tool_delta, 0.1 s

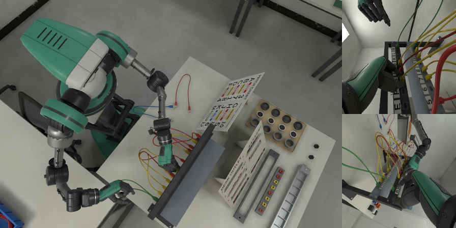R -181 989 2, 70 58 -42, 52 0 86, 16, tips 15 25 125, 15 68 125, 6 44 74, -9 40 66, -21 39 59. L 15 1024 121, 61 63 -48, 49 18 85, 3, tips 11 -30 125, 17 -51 125, 7 -45 63, -10 -43 56, -22 -42 51. Base. Camera 1310, 0 93 36, 100 0 0

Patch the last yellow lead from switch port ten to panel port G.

R501500498500500500499t500500500i500500500m500500500r500500500l500500500 L493499516501500501498t510455478i507534477m500500500r499500500l500500500
